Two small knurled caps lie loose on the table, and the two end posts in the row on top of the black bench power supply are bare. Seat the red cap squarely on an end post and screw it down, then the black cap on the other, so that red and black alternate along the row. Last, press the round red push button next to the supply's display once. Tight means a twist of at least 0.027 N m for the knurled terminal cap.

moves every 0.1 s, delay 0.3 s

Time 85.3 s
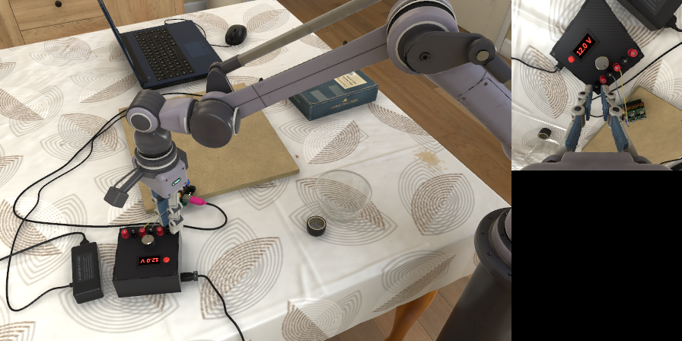C544 R461659385500600500423500564015

R500500496500558500500
R499500496500558500500
R498500497500558500500
R499500498500546500500
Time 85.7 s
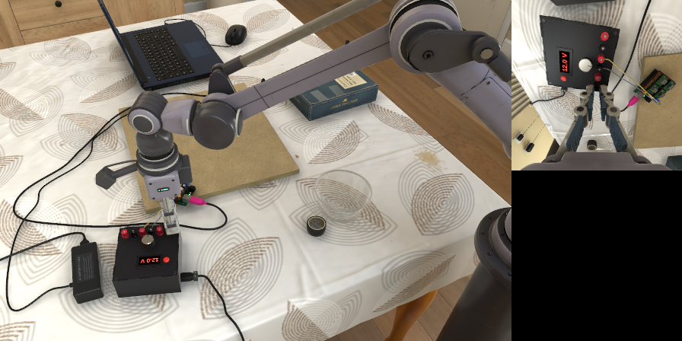C544 R462659384500600500487500599009

R499500499500523500500
hold
hold
R501500502499476500505
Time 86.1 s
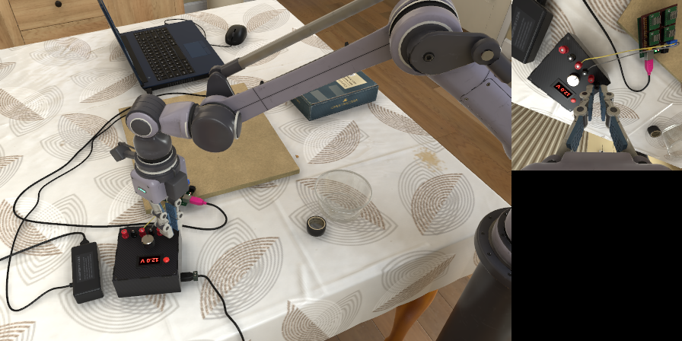C544 R462659382500600500561500579009

R502500503499452500500
R501500504500442500500
R500500503500442501500
R500500503500442501500
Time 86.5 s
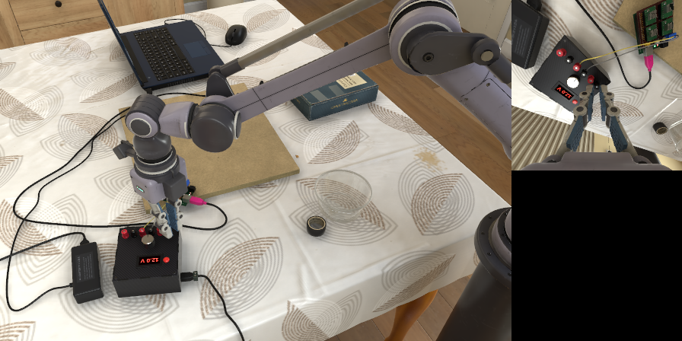C544 R462659382500600500555500583014

R500500503500442500500
R498500503500442500500
R498500503500449500494
R499500501500489500500
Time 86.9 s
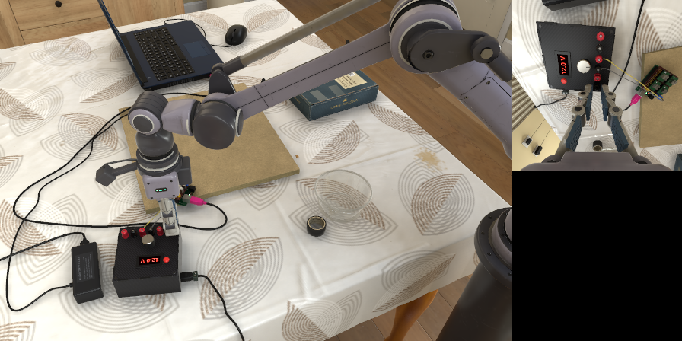C544 R462659384500600500473500596014

R501500498500532500500
R502500497500554500500
R501500496500558500497
R501500496500558500500
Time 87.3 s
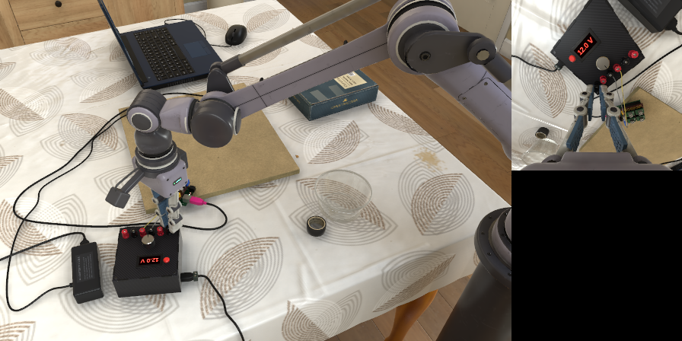C544 R462659385500600500421500562009

R500500496500558500500
R499500497500557499500
R498500497500557499506
R499500499500528500500
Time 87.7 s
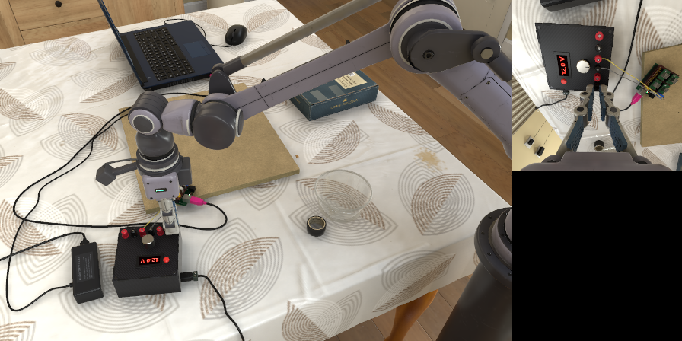C544 R462659384500600500497500600009

R501500501500483501500
R502500503500452500500
R501500504500443500500
R500500504499442500500
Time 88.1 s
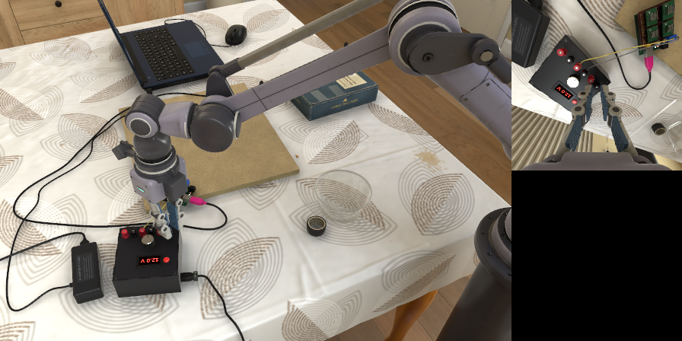C544 R462659382500600500561500579015

R499500503500442500500
R499500503500443500500
R498500503500443500500
R498500502500456500493
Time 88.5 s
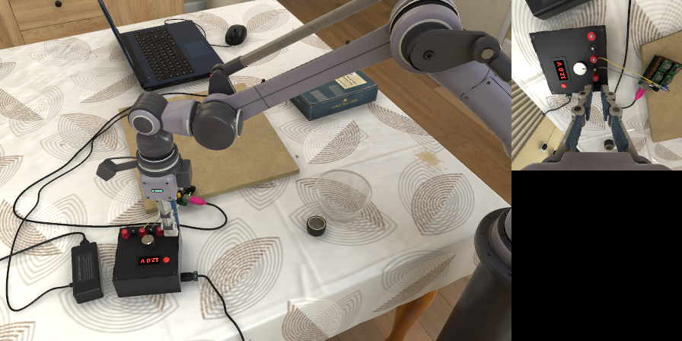C544 R462659384500600500489500599015

R500500500500499500500
R502500498500538500500
R502500497500555500500
R501500497500557500500
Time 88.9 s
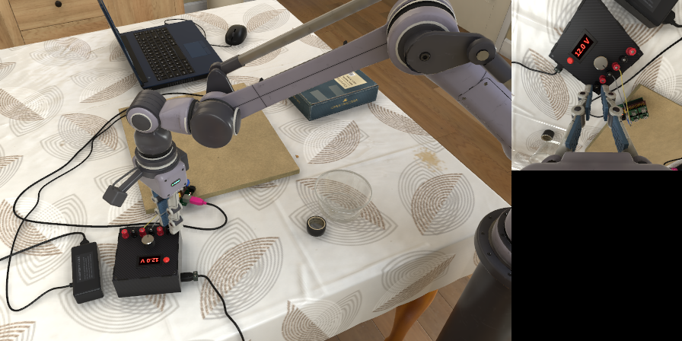C544 R461659385500600500423500563013

R501500496500557500500
R500500496500558500500
R499500496500558499500
R498500497500555499505
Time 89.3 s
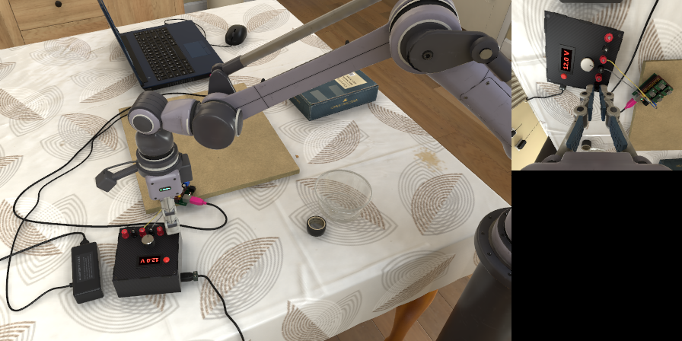C544 R462660384500600500479500598009

R499500499500519500500
R501500502500474501500
R502500504499449500500
R501500504499443500500
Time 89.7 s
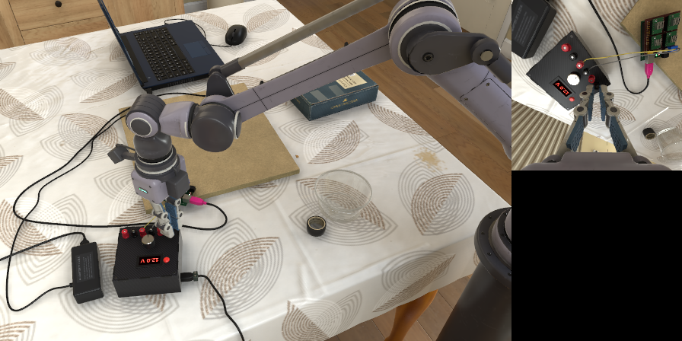C544 R462660383500600500551500586009

R500500503500443500500
R499500503500442500500
R499500503500442500500
R498500503500442501500
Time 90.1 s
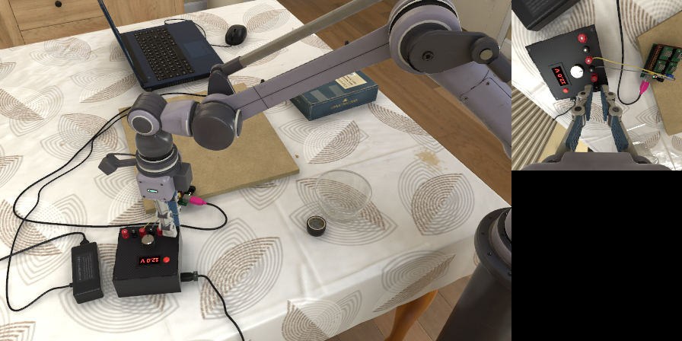C544 R462660383500600500506500600014

R498500502500464501494
R500500500500509500500
R502500498500544499500
R502500497500557500500
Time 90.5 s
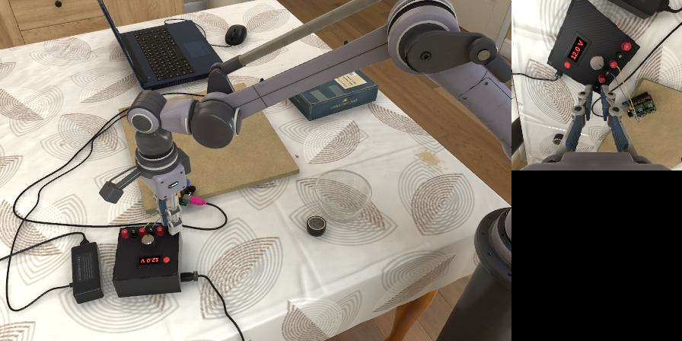C544 R462660385500600500429500570014

R502500496500558500500
R501500496500558500497
R500500496500559499500
R499500496500559499500
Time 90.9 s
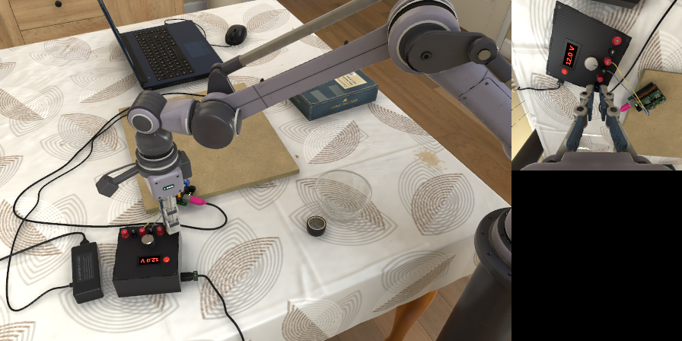C544 R462660384500600500454500589009

R499500497500548500500
R499500499500525500500
hold
hold
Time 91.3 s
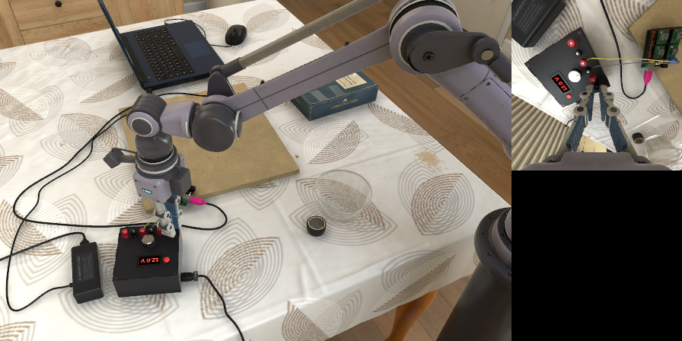C544 R462660383500600500548500588009

R501500502499476501505
R501500503499452501500
R501500503500442500500
R500500503501442500500
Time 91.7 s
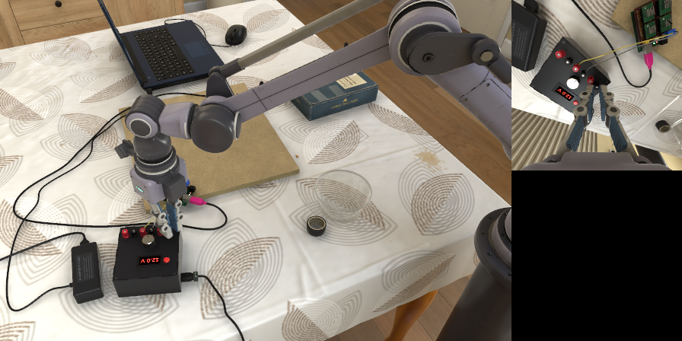C544 R462660382500600500566499575009

R500500504500442500500
R499500504500442500500
R498500503500442500500
R498500502500449500494
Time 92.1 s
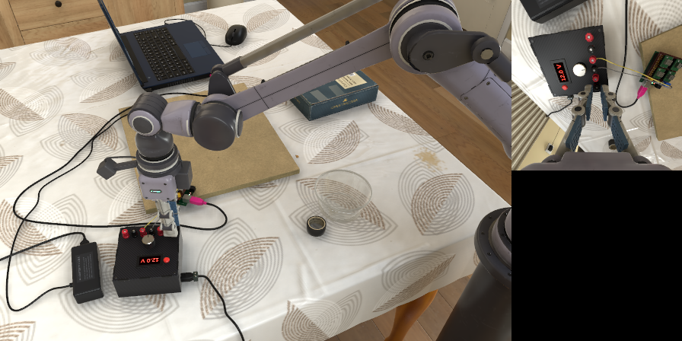C544 R462660384500600500495500600014

R500500500500489500500
R501500499500532500500
R502500497500553500500
R501500497500557500500
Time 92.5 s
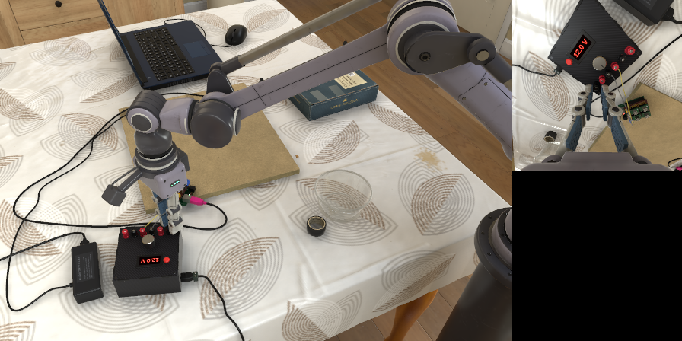C544 R462660385500600500423500564010

R501500496500558500500
R500500496500558500500
R499500496500558500500
R498500496500557499505
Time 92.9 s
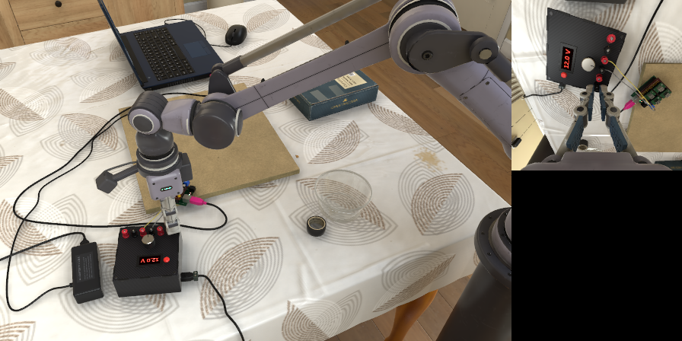C544 R462660384500600500465500594009

R499500498500528500500
R501499501500482500500
R502499504499453500500
R501500504499443500500
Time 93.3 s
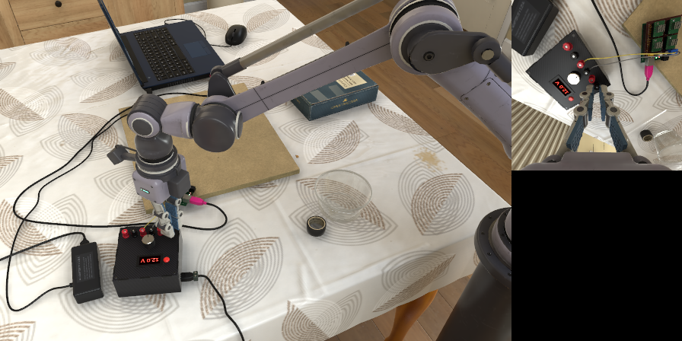C544 R462660382500600500557500582010

R500500504500442500500
R499500503500442500500
R499500503500443500500
R498500503500443501500
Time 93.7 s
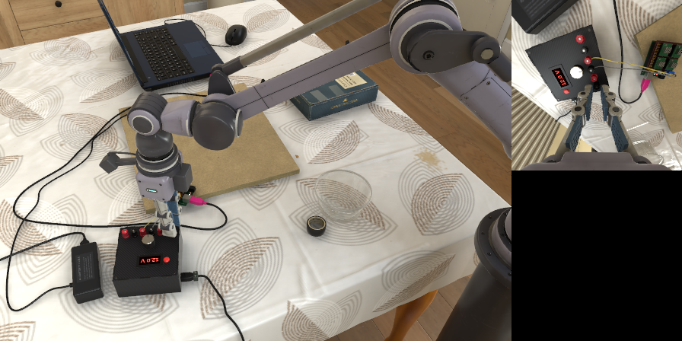C544 R462659383500600500511500599014

R498500502500456501494
R500500500500498500500
R502500498500538499500
R502500497500555500500
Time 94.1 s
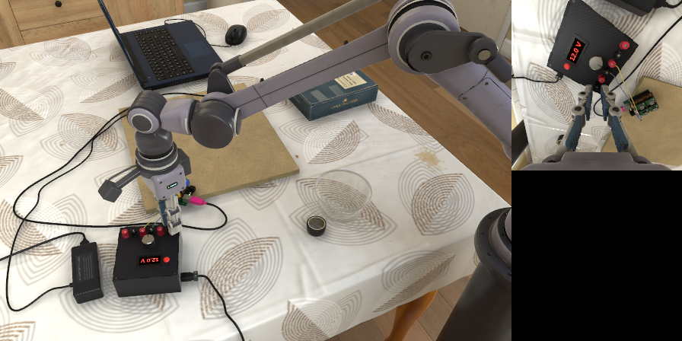C544 R462659385500600500432500574014

R502500497500558500500
R501500496500558500497
R500500496500558499506
R499500496500557500500
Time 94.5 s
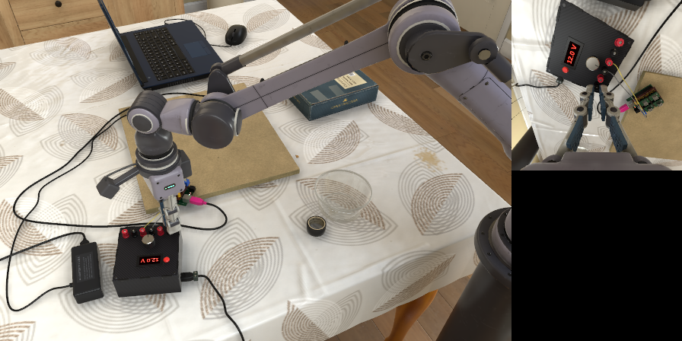C544 R462659384500600500450500586009

R498500497500554500510
R499500499499520500505
R501500502499475500500
R501500504500449500500
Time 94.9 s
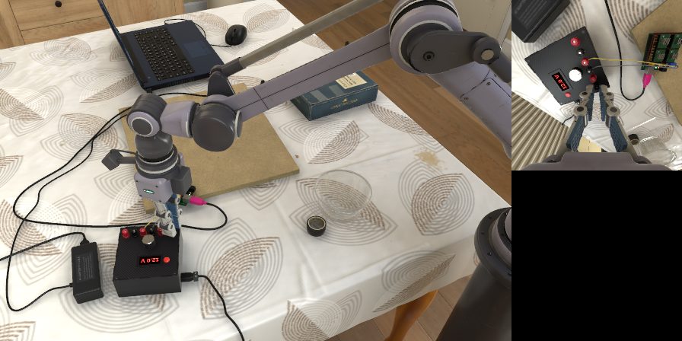C544 R462660383500600500542500591009

R501500504500443500500
R500500503500442500500
R499500503500442500500
R498500503500442500500
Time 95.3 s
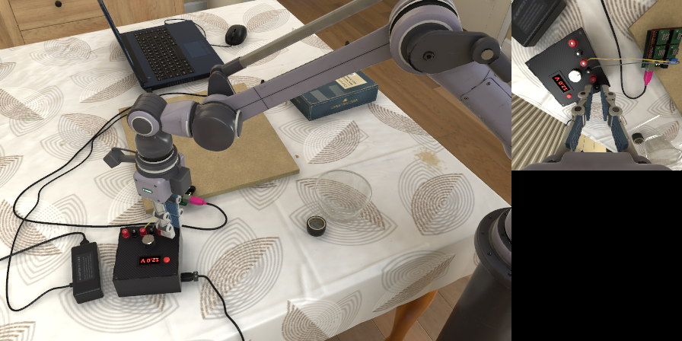C544 R462659383500600500537500593014

R498500503500443500500
R499500502500464500494
R501500500500508500500
R502500498500544500500
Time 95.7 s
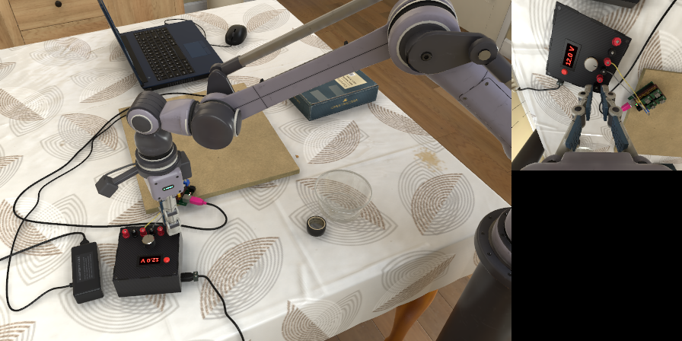C544 R462660384500600500455500589014

R502500497500557500500
R501500496500558500500
R500500496500558500497
R499500496500559500500
